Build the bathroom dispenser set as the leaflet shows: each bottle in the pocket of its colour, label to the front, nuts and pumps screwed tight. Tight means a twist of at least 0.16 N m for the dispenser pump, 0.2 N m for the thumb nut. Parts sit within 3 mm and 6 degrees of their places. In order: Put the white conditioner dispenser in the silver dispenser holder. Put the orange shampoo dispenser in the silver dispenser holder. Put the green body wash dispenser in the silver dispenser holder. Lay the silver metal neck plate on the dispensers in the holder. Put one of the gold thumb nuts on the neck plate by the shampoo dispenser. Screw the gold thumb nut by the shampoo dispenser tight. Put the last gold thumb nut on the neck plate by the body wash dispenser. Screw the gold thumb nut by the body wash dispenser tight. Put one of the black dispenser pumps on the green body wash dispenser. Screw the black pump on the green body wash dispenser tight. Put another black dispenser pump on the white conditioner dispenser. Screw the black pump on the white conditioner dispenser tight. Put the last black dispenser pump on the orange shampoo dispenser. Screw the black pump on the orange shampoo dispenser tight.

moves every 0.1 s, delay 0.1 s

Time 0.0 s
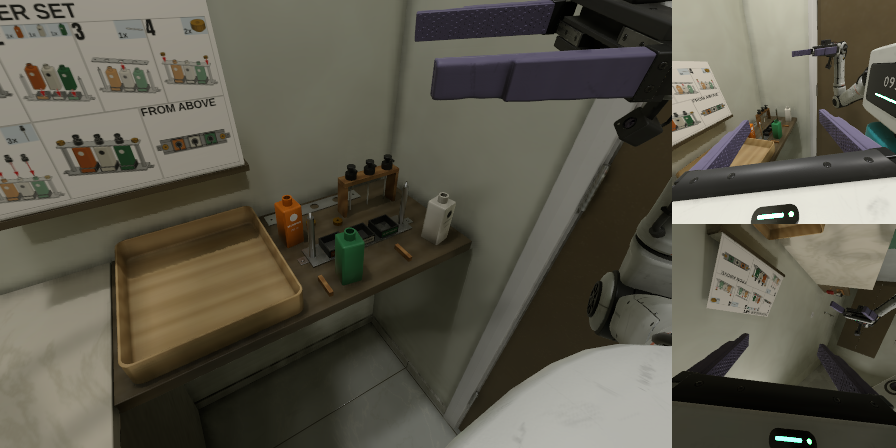C537 R516514324401507509492511401128e591584312 L442550272564507577577495437128e409604175 E463538

hold
R500497500 L500497500
R500491500e500490500 L500491500e500491500
R500484500e499484499 L500484500e502483499
R500483500e498483499 L500483500e502482499
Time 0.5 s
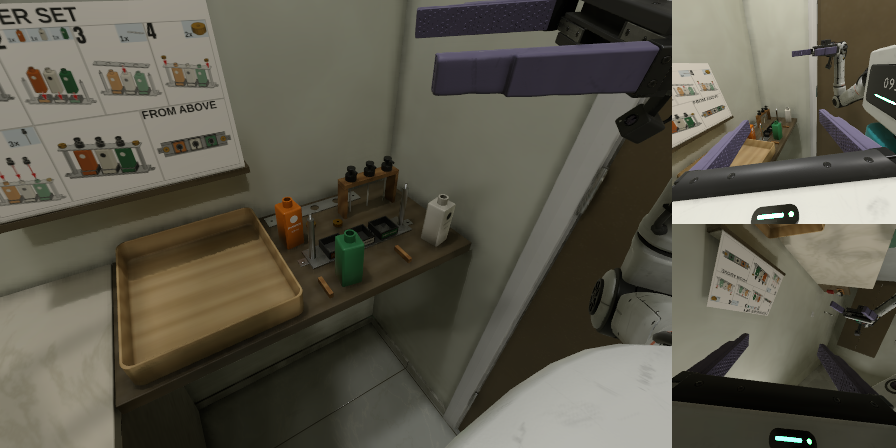C537 R516514324401507509492511401128e591584313 L442549272564507577577495436128e409604175 E463538

R500488500e499488499 L500488500e501488499
hold
hold
hold
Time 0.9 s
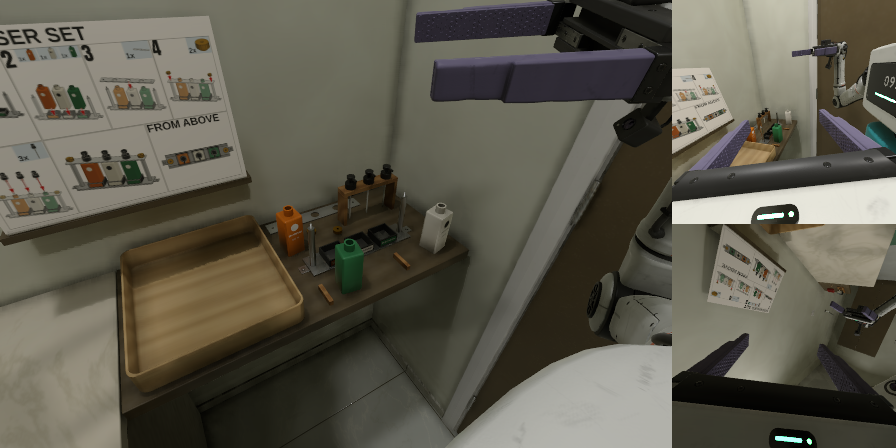C537 R516514324401507509492511401128e591584312 L442550272564507577577495437128e409604175 E463538

hold
R495512501495498497500 L499499503499499501460
R491526503490496494500 L499498507499498501460
R489535504486494492500 L498497509499497501460
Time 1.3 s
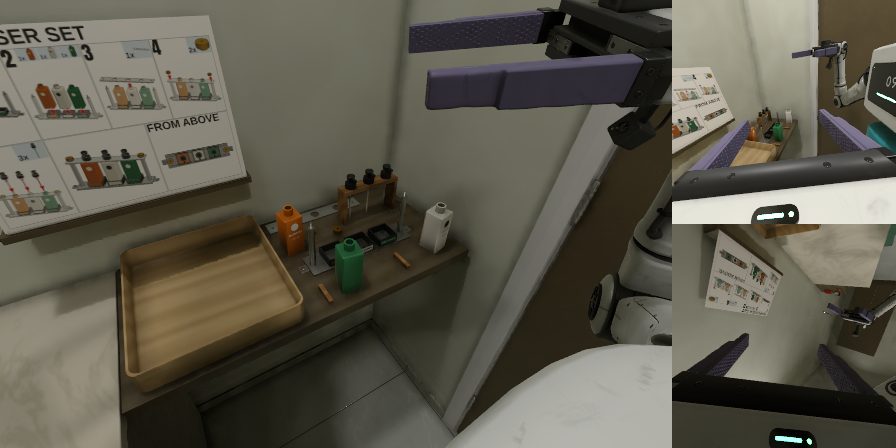C537 R514520324401512506495504400128e591586311 L441549274562508578578495438128e407603176 E463538

R487541504483493491500 L497496509499497501500
R486552503479492490500 L496497510498496502500
R487562501475492488500 L495498512497495503464
R490566499472493488500 L495497513496494503500
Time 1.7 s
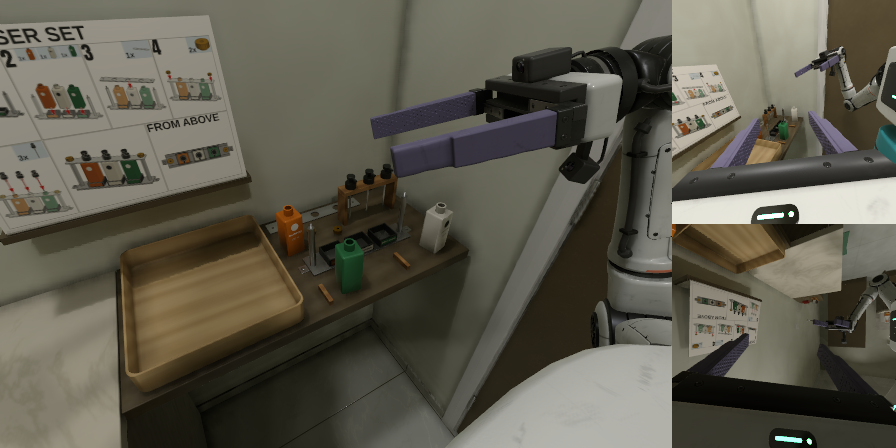C537 R508542325404526487505472404128e591592305 L440548278557513581582496443075e402599179 E463538

R493567497472495489500 L494497513496493503500
R497567495472497490500 L492499512496492503500
R500566493472499491500 L491500511496492503500
R503565492473501491500 L492499510496493502500
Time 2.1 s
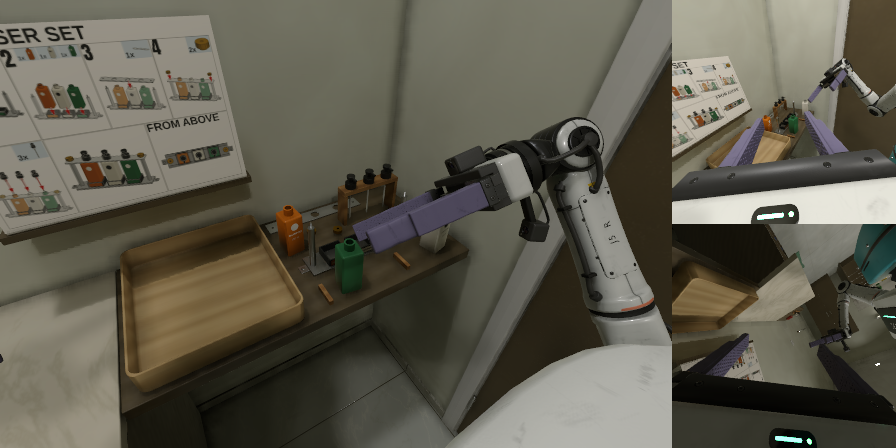C537 R506572323410530469503433426128e592600292 L437547284547521586588496452075e396593181 E463538

R505564491474503491500 L491500509496493502500
R507564490476504491500 L490501508495493503500
R510564489478506491500e503509465 L490501507495493503500
R513563488479507491500 L490502507496493502500
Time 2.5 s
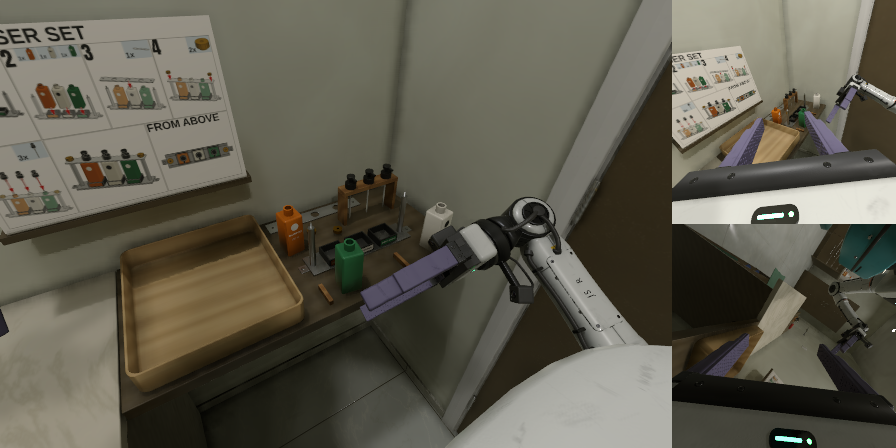C537 R509601319411528463490411457128e594605276 L432547287537529588593497462075e391587185 E463538

R514563486480508491500 L490503506496492502500
R516562485483509490500 L489503505495492502500
R519561483485510489500 L489503504495493502500
R521561481486510488500e503497469 L489504504495493502500
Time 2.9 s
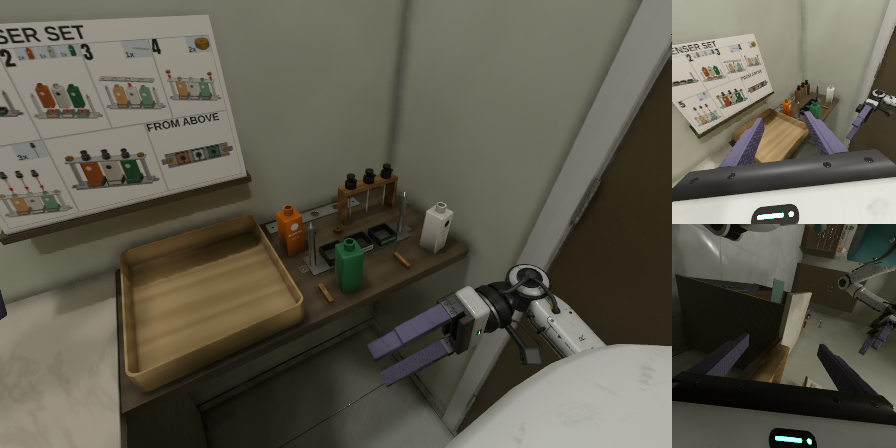C537 R516628312411531467472405485128e596605261 L428549290526536590596497473075e388583187 E463538

R523560480486510488500e501497471 L488504503495493502500
R525558479488510488500e502495473 L488504502495493502500
R527557477490509488500e502494475 L488505501495492502500
R529556475491509487500e502494476 L488506501495492501500
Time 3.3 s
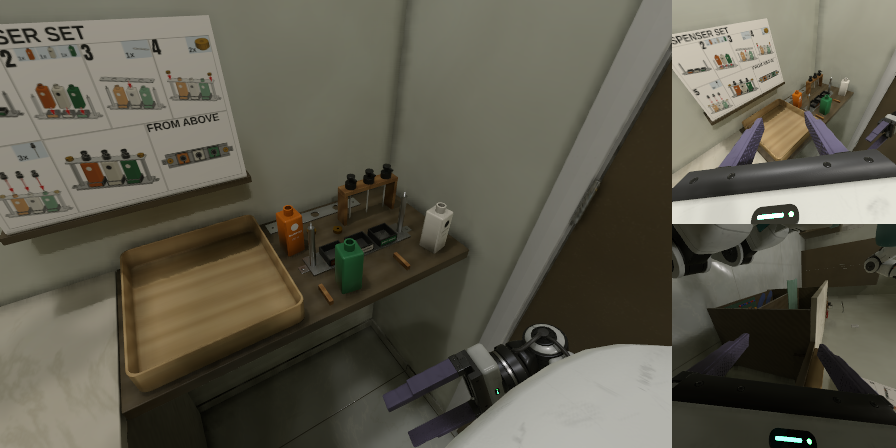C537 R528655302412541474456411509128e597604249 L422551291515543589599498485075e385579190 E463538

R531555473491509486500e502494477 L489506500495493501500
R532553471492509486500e501493478 L489506500494493501500
R534551470494508486500e500493480 L488506500494492501500
R535549468494507485500e499493481 L489506499494492501500
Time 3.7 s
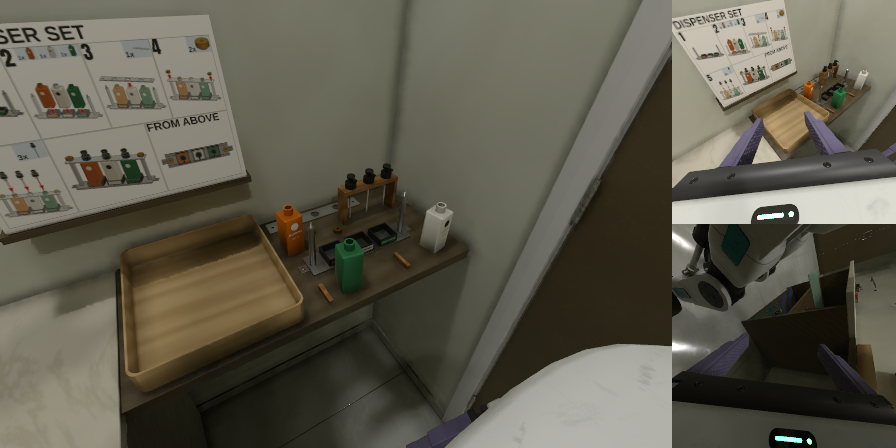C537 R542678290419555480441423526128e597601240 L417554291504551586600498496075e384575192 E463538

R536547466495507485500 L489506498495493500500
R537545464495506485500 L488507498495493500500
R539544462496506484500 L487508497494492500500
R539542461497505484500 L487508497494492500500
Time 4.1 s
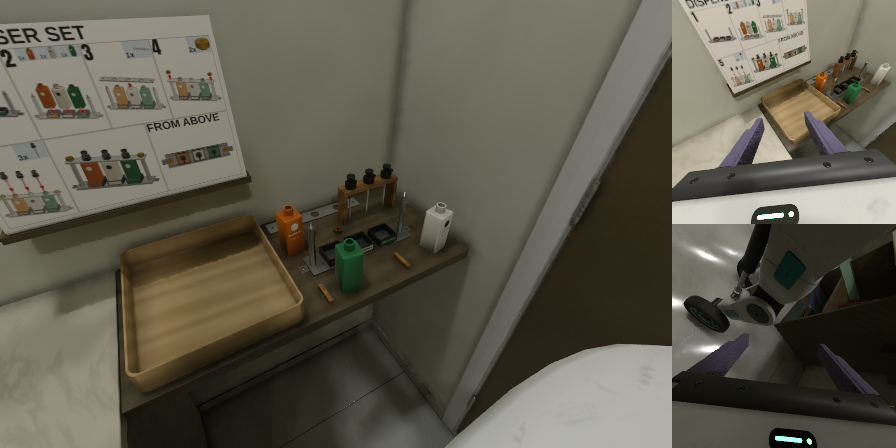C537 R559699274432571483429441538128e596598233 L412557290494558581600499508075e383572195 E463538

R540539459497504484500e494496485 L487508497494493500500
R540537458497503483500e493497486 L487508497495493500500
R540535456497502483500e494497487 L487508497495493500500
R540532455498502483500e493498488 L488508497496494500500
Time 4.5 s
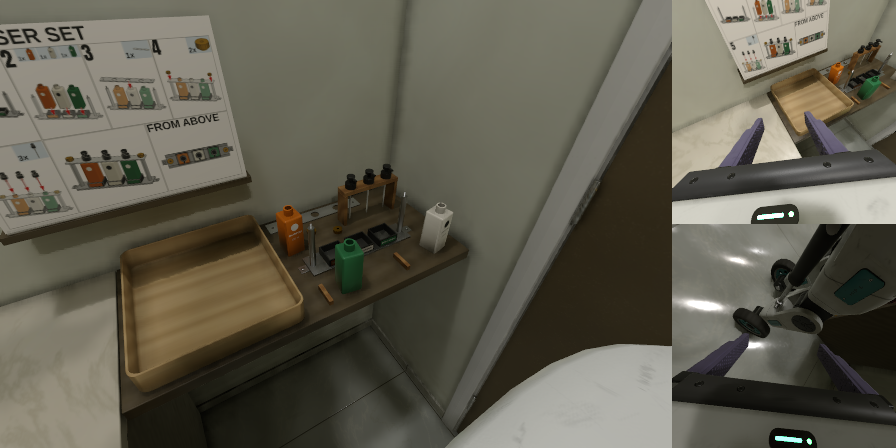C537 R577716255450585482419461544128e594597227 L406560288486564575598499519075e382570196 E463538

R537528456498501484500e492499489 L490507498497496500500
R527520465498500488500 L492506499498497500500
R517513477499500492500 L493504500498498500500
R514510482500499493500 L494503500498498500500
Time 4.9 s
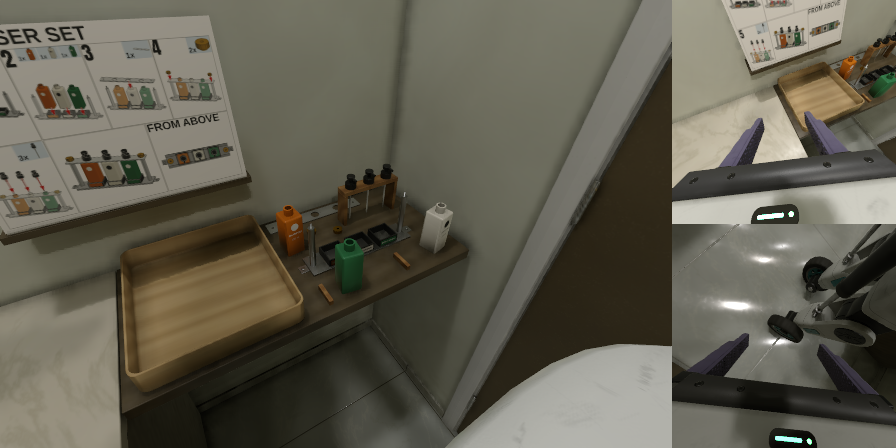C537 R589725240465592481414477545128e591597224 L402563288482567572597500524075e382569196 E463538

R512508483499499494500 L495503500499498500500
R507505489499500496500 L497502500
hold
hold
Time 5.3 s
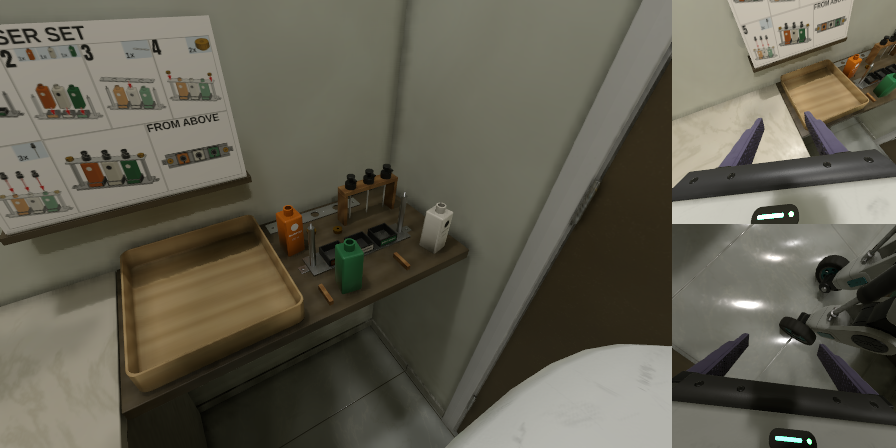C537 R593727235471594480412482545128e591597223 L401564288481568571597500526075e382569195 E463538

hold
hold
hold
B500500495
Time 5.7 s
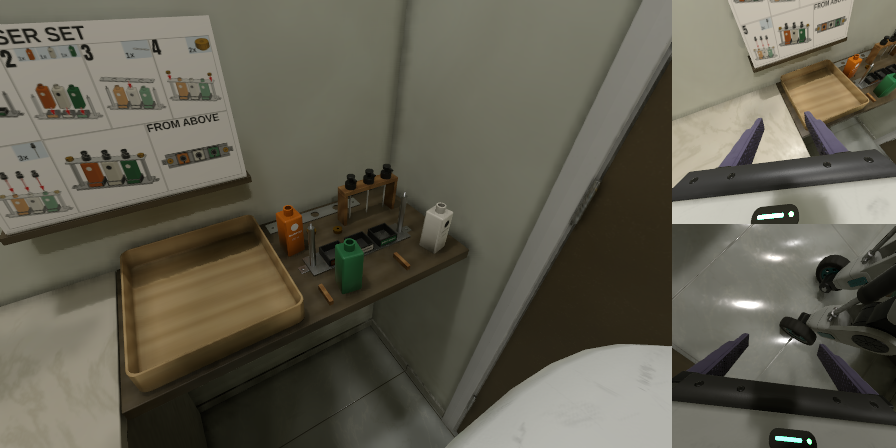C537 R592727235471594480412483545128e591597223 L401564288481568571597500526075e382569195 E463538

B500500487
B500500478
R501500500 L500501501 B500500469
B500500460
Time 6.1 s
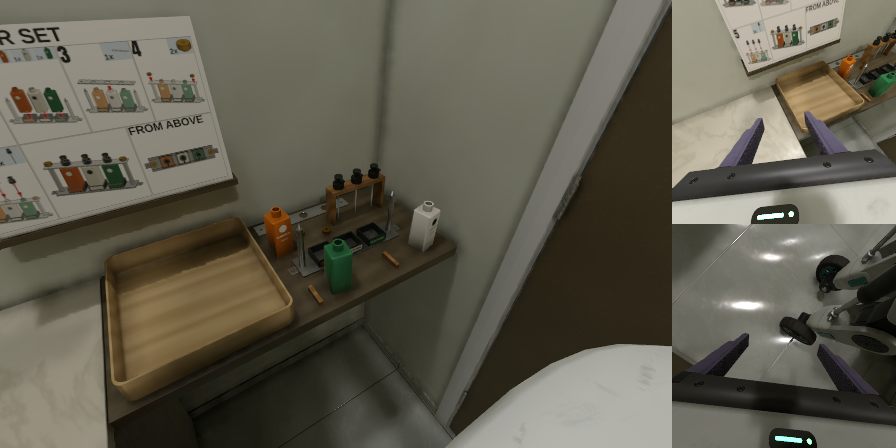C537 R593727235471594480412482545128e591597223 L401564288481568571597500526075e382569195 E463538

R500500499 L501500501 B500500452
B500500445
B500500439
B500500433
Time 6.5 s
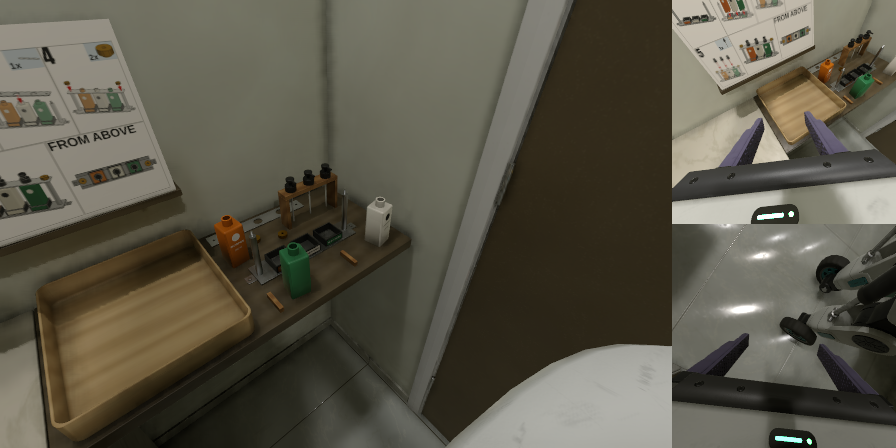C537 R593727235471594480412482545128e591597223 L401564288481568571597500526075e382569196 E463538

B500500429
B500500425
B500500423
B500500421
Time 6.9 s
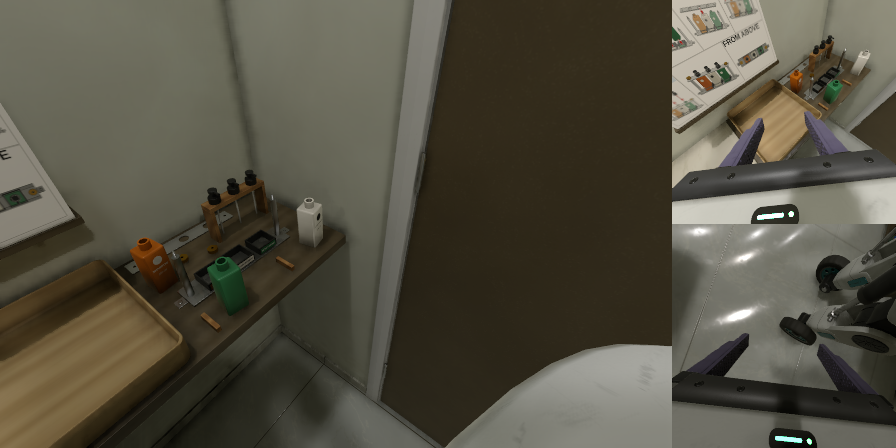C537 R593727235471594480412482545128e591597223 L401564288481568571597500526075e382569196 E463538

B500500421
B500500421
B500500423
B500500426
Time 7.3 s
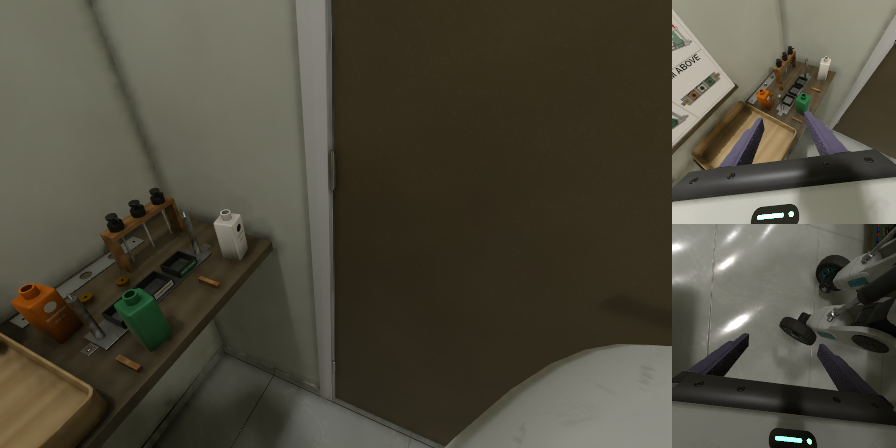C537 R593727235471594480412482545128e591597223 L401564288481568571597500526075e382569196 E463538

B500500430
B500500435
B500500440
B500500447
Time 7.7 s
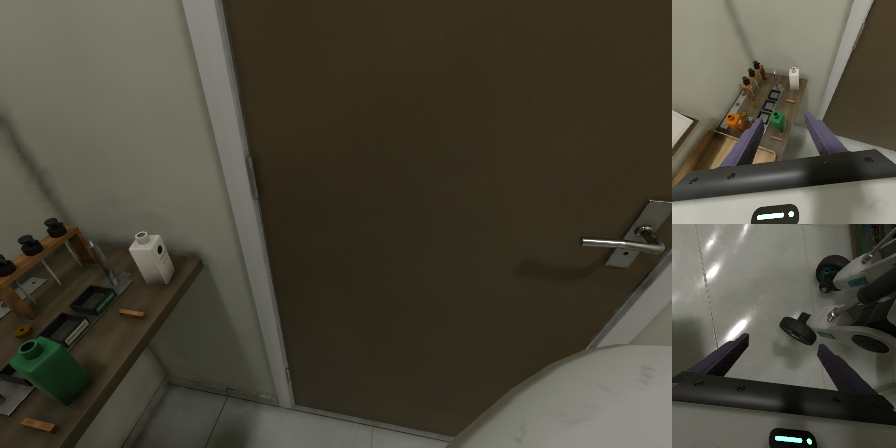C537 R593727235471594480412482545128e591597223 L401564288481568571597500526075e382569196 E463538

B500500454
B500500462
B500500471
B500500480
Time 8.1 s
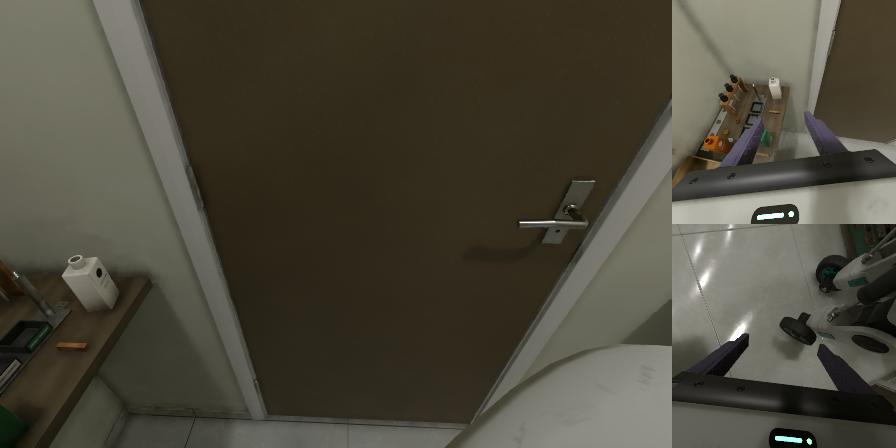C537 R593727235471594480412482545128e590597223 L401564288481568571597500526075e382569196 E463538

R500500501 L499500499 B500500489
B503500497
B513500500
B527500499
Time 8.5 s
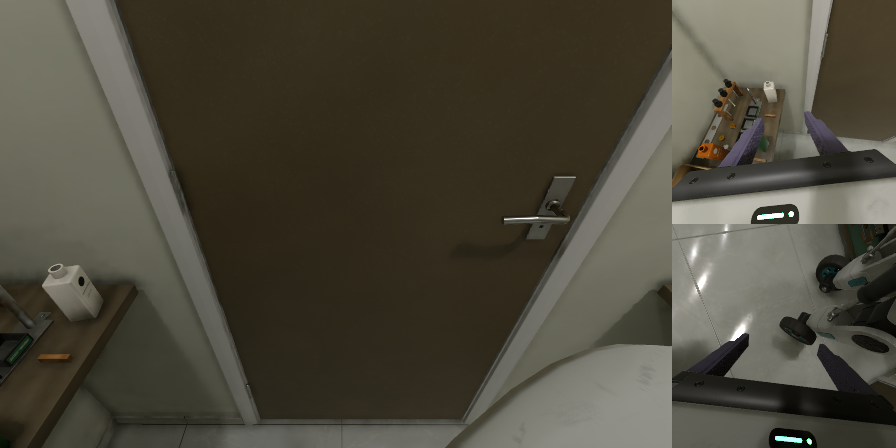C537 R592728236471594480412482545128e590597224 L401564288481568571597500526075e381570196 E463538

B541500497
L499502502499500499500 B551500496
B556500496
B556500496
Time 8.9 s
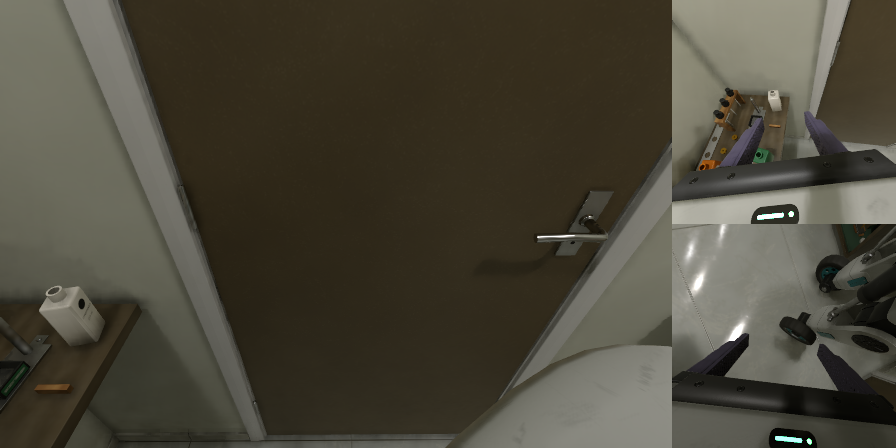C537 R593727235471594480412482545128e591597223 L401564288481568571597500526075e382569195 E463538

B552500496
B544499497
L500499499 B532499498
B518500499
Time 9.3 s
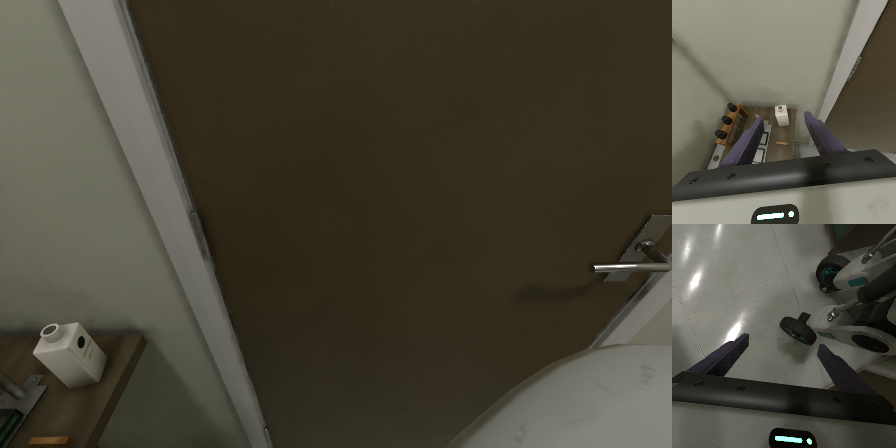C537 R593727235471594480412483545128e591597223 L401564288482569570597500526075e382569195 E463538

hold
hold
hold
hold
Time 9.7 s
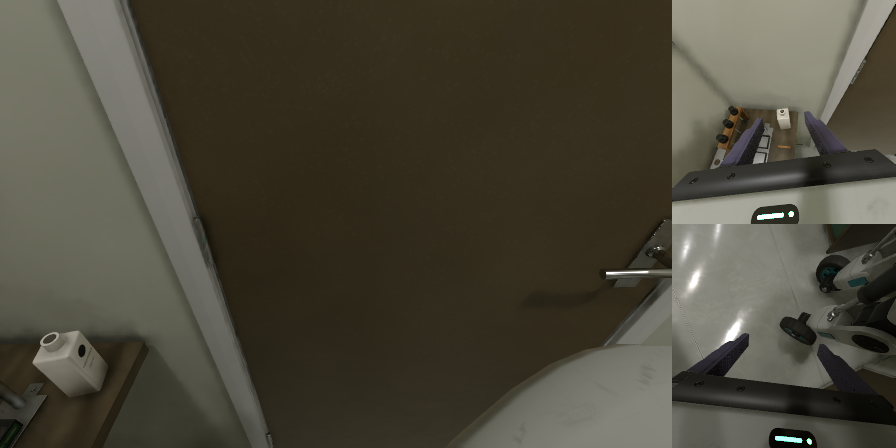C537 R592728235471594480412482545128e590597223 L401564288481568571597500526075e382569196 E463538

hold
hold
hold
E506500
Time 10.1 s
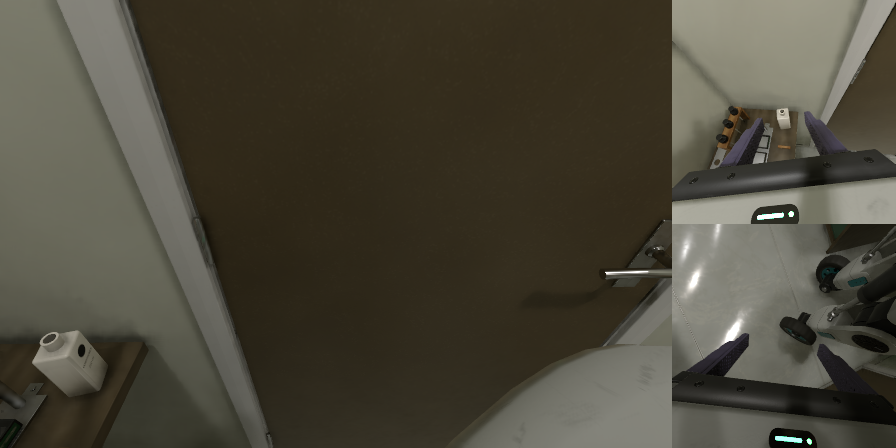C537 R593727235471594480412482545128e591597223 L401564288481568571597500526075e382569195 E463538

E525501
E554502
E587503
E616504
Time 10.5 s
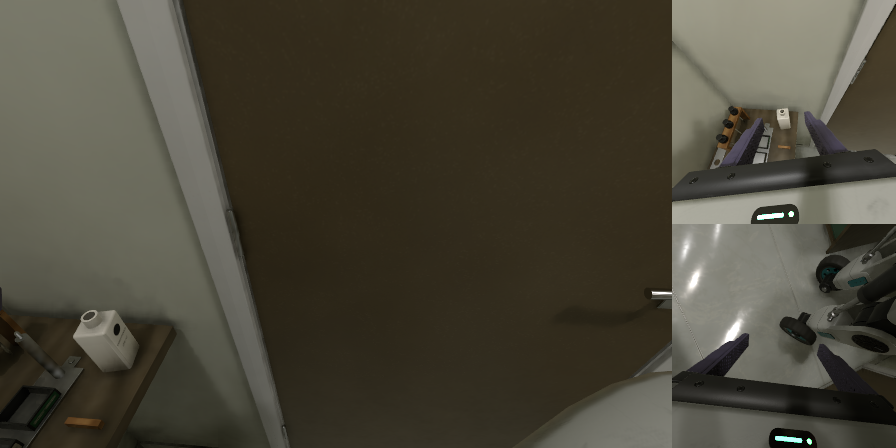C538 R592727217468594486423482561128e588597206 L414564306495568573600500507075e378569219 E474538

E636505
E645505
E643505
E629504
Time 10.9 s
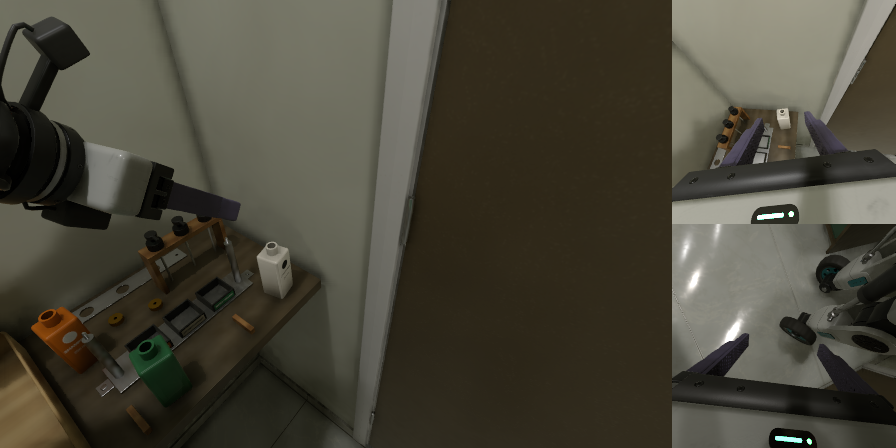C539 R569727166465594507472482594128e559596159 L474563341538568562585500448075e394569290 E509539

E605504
E572503
hold
hold
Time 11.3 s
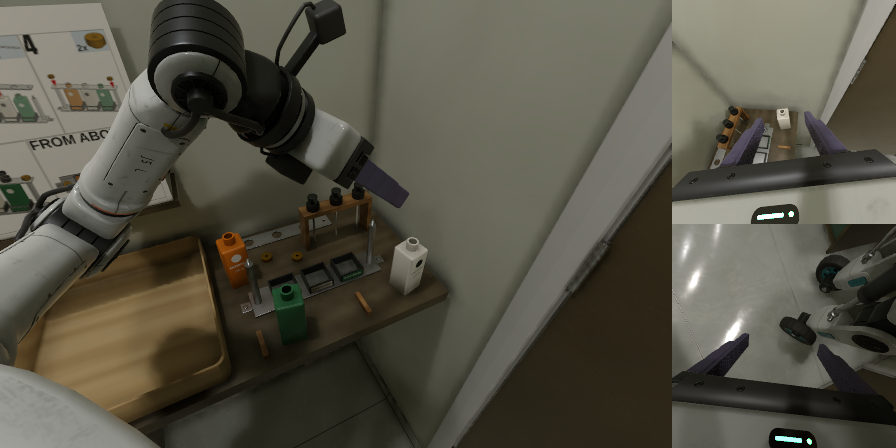C540 R540727145471594519509482598128e529596142 L517563342558568544560500420075e424568325 E531540

hold
hold
hold
hold
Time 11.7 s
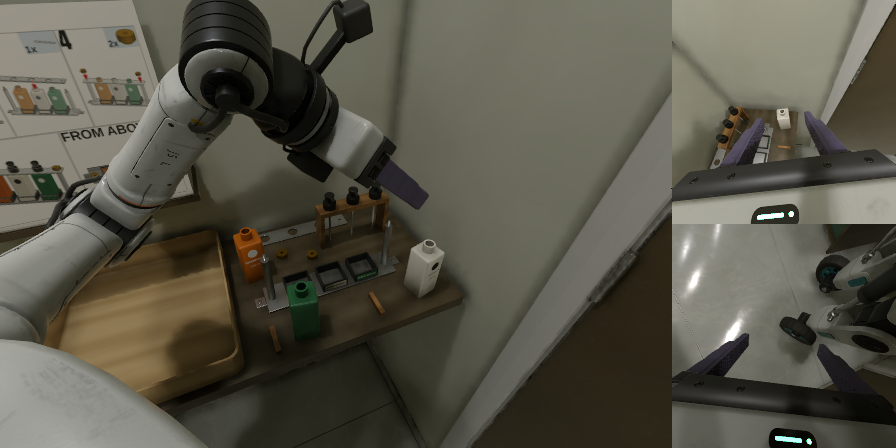C540 R539726144471594520510482598128e527596141 L519563342559568543559500419075e426568326 E532540

hold
L504510505
L509521511501500499500
L513532514501500498500
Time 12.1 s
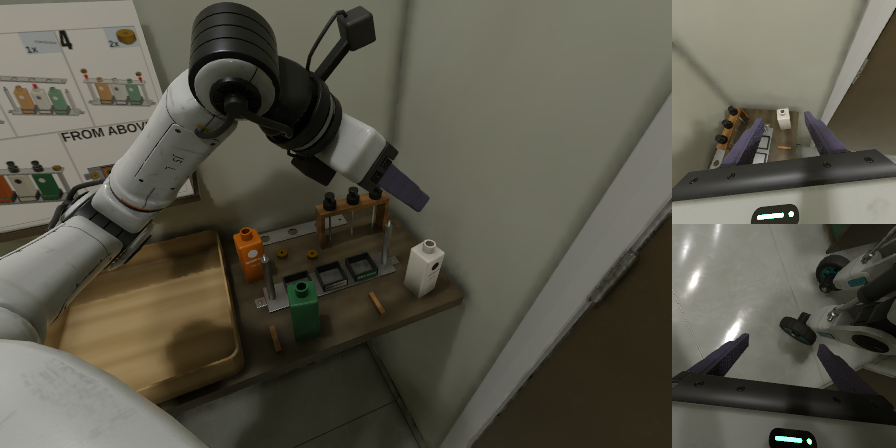C540 R539727144471594520510482598128e527596141 L521568344559568543559500419075e425571325 E532540

L514540515502500497500
L513544514503500497500
L512545513503501497500
L512545513502501496500
